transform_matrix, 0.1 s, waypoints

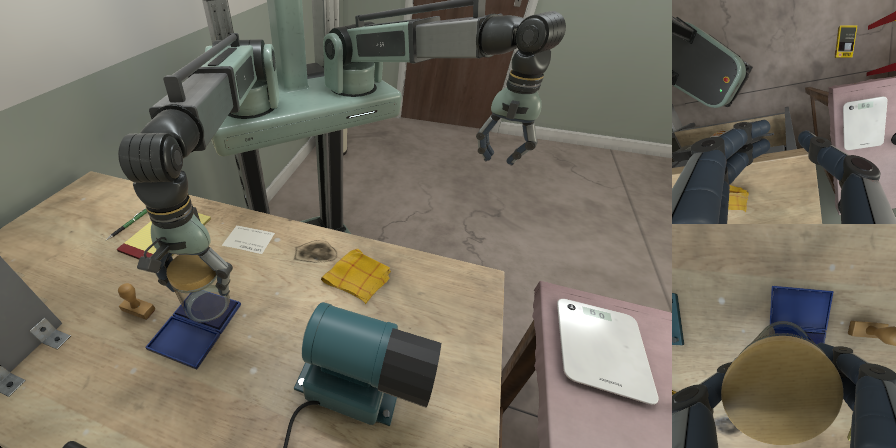R 621 -415 995, 3 -3 -100, -61 -80 0, 71, tips 0 -47 146, 12 41 147, -12 42 146. L 600 257 1063, 0 0 -100, 85 53 0, 30, tips 0 24 146, 12 -23 147, -12 -23 147. Camera 1083 -356 1482, -68 30 -67, 41 91 -2
right matrix: 0.795 -0.606 0.033 0.621 -0.605 -0.796 -0.027 -0.415 0.043 0.002 -0.999 0.995; gripper: 0.071; thumb: 0.000 -0.047 0.146; index: 0.012 0.041 0.147; middle: -0.012 0.042 0.146
left matrix: -0.533 0.846 0.004 0.600 0.846 0.533 0.002 0.257 0.000 0.004 -1.000 1.063; gripper: 0.030; thumb: 0.000 0.024 0.146; index: 0.012 -0.023 0.147; middle: -0.012 -0.023 0.147

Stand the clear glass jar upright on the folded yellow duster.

right matrix: 0.795 -0.605 0.033 0.624 -0.605 -0.796 -0.023 -0.370 0.040 -0.001 -0.999 0.996; gripper: 0.056; thumb: 0.000 -0.018 0.141; index: 0.012 0.018 0.143; middle: -0.012 0.016 0.142
left matrix: -0.533 0.846 0.009 0.599 0.846 0.533 -0.004 0.257 -0.008 0.006 -1.000 1.062; gripper: 0.031; index: 0.012 -0.023 0.146
